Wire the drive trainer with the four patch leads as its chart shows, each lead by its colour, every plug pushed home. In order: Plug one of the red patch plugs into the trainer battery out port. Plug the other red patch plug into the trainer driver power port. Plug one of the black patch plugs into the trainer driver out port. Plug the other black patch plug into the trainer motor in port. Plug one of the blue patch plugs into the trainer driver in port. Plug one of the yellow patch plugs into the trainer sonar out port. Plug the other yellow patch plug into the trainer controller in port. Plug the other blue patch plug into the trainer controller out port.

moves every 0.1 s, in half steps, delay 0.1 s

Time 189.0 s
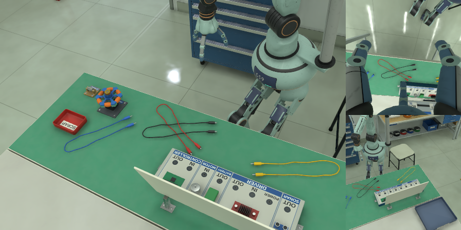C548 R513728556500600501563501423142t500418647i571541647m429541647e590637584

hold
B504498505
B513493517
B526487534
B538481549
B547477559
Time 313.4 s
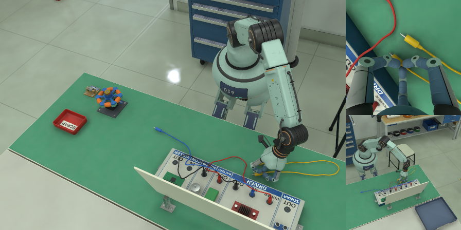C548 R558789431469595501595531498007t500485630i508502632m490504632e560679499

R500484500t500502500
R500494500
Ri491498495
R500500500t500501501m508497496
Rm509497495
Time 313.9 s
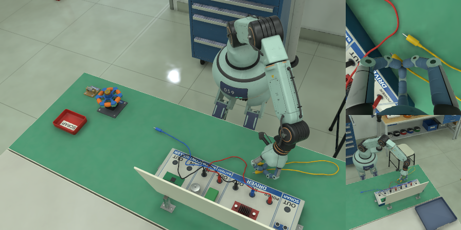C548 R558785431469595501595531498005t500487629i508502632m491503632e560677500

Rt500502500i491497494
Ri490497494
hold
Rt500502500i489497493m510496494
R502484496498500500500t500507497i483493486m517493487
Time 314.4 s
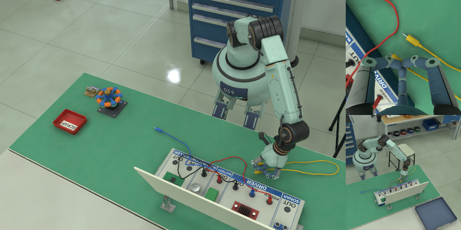C548 R558785431469595501595531498004t500488629i508501633m491502633e560677500

R504464490496500498500t500513492i476489476m524489477
R504446486488508486500t500514490i474488473m526488474
R504436482480516472500i473488473m526489474
R502436484474524460500t500513491
R502444486472532454500i472488472
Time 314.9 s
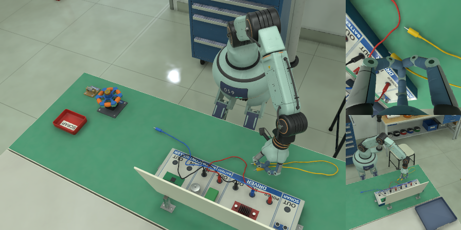C548 R559774428479598494597520490001t500491629i508500633m492501633e557670505

R502446488470536452500t500514490m527489473
R504450488468538454500
R504452486468540456500
R504450484468544460500t500515489i471488471m527488472
R506452478468546464500
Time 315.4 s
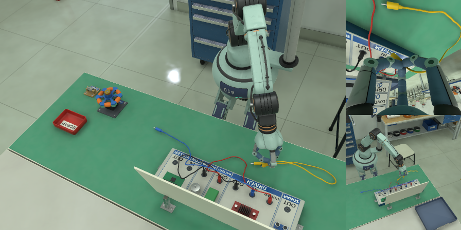C548 R562760424515593467587472460001t500491630i508500634m492501634e547657519

R510454470468548466500
R512462460470552472500i471487470m528488471
R518470452472554476500
R522482448476552476500
R522494448478548478500t500515488
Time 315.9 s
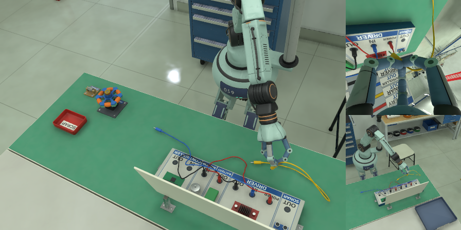C548 R565748414516573434549436441000t500491630i508500635m492501634e548652525

R522498446476546478500
R524502442476548478500
R526508438476554480500
R524524442482558482500
R522540450486560486500
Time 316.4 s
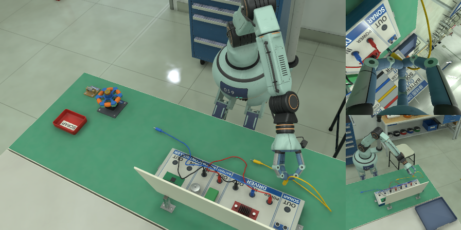C548 R570748398494556417505417444000t500491630i508500635m492501634e556659515

R518556464494554490500
R514570476500546492500
R508568488502530496500
R504554496502512500500
R500530500
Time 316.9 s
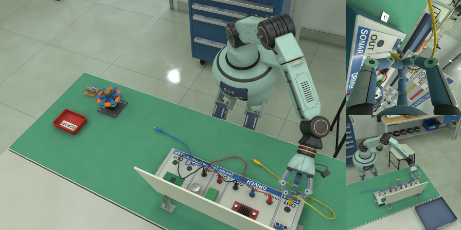C548 R573763389463554424473416453000t500491630i508500635m492501634e570678501

R500510500500500500500
hold
hold
hold
R502508498
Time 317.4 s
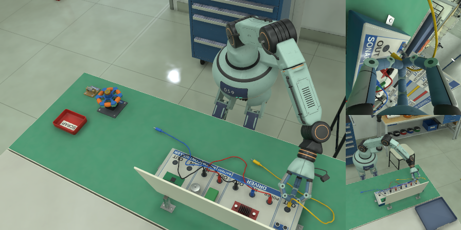C548 R573767389462554425472416453000t500491630i508500635m492501634e571681499

R504514498
R500514498
R496510498
R492506496
R494506496
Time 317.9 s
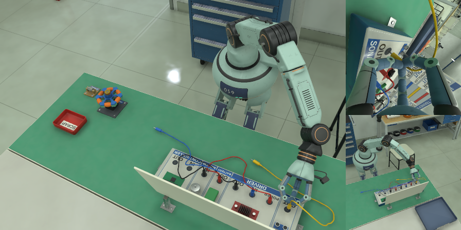C548 R573769388462554425472416453000t500491630i508500635m492501634e571682498

R498506498
R500506500
R500506500i470487469
R500508500
hold
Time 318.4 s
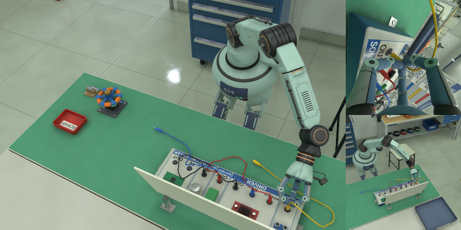C548 R573771388462554425472416453000t500491630i508501635m492501634e571683498

Rt500515488
hold
hold
hold
R500508500502500500500
R500512500504500498500m528487470
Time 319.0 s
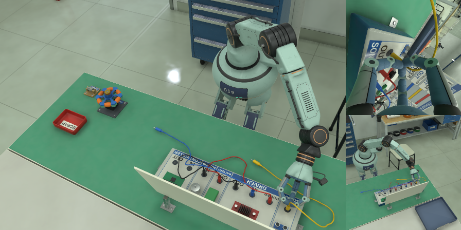C548 R573771388462555425472416453000t500492630i508501635m492501635e571684498

R500516500504500498500t500515488
R500520500506500498500
R500522500506500496500
R500524498506500496500t500515488
R500524498506500498500
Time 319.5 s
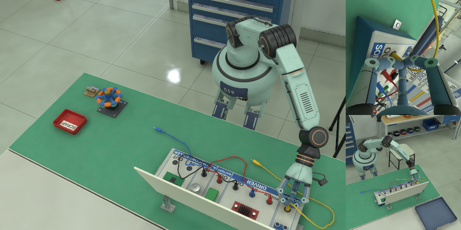C548 R573773388463558427470419450000t500492630i508502635m492502635e571684497

R500528498506500498500
Ri470485468
Rm529485469
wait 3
R498512498496500504500t500512489i473486472m526486473
R500500500490500506500t500502496i486493485m514494486
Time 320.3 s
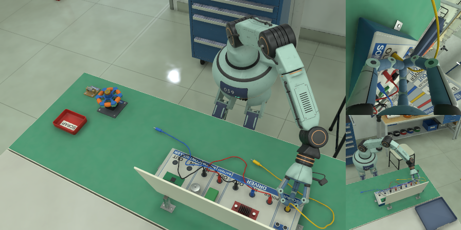C548 R573774388464559428470420449000t500494630i508503635m492503635e570685497

R500498500492500504500t500491501i503504495m497504495
R500496500t500487503i510508498m491508498
R500494500i511510499m489510499
Rt500491502m491507501
R500496500i504503501m496502501
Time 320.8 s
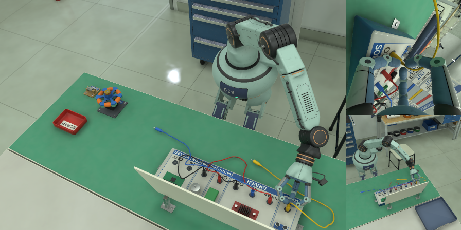C548 R573772388462555425472416453018t500482632i514508632m486508632e571684497

R502492502t500499499
R504490508t500501500i499499500
R508490512m501499500
R512486518
R514484526
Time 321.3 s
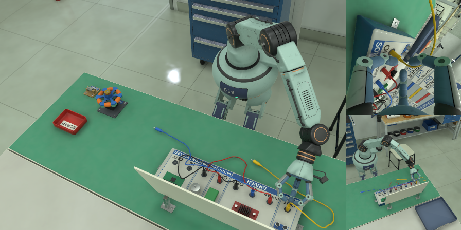C548 R574771390462555425472416453026t500479633i518510633m482510633e571682499

R516482530
R516480528
R510488518
hold
hold
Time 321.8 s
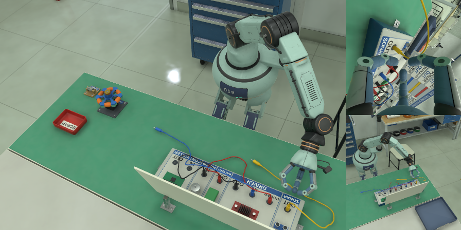C548 R578766397462555425472416453024t500480633i517510633m483510633e572676503

R500500500
R498500504
R494500516
R488498530502498500500
R482496540506486498500
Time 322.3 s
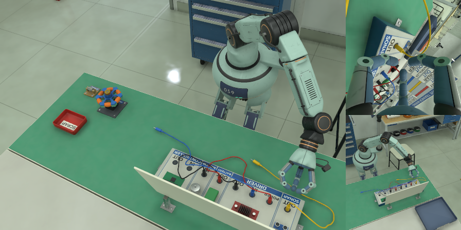C548 R577766399462555425472416453024t500480633i517510633m483510633e572675503

R480496546510472496500
R478498548514458490500
R480498548520448484500
R478498550528444486500
R478500550534444490500
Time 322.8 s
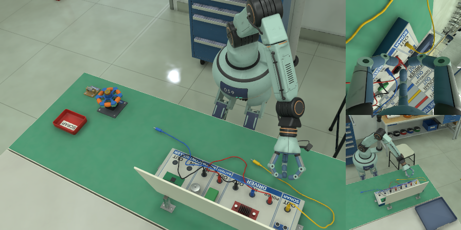C548 R572766412493567426486426435024t500480633i517510633m483510633e560662513

R478506550536444494500
R478508548538442496500
R482514544540442500500
R482520542544444508500
R484526538548448520500
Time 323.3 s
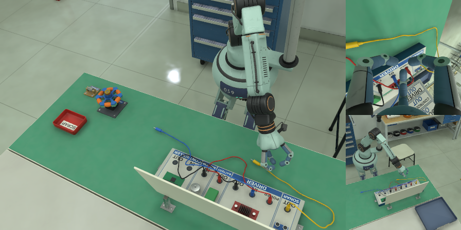C548 R567769427525588459526453416024t500480633i517510633m483510633e547657518

R486528530546452530500
R490530526546458538500
R492530522544462544500
R492534520538468546500
R492538520534474546500
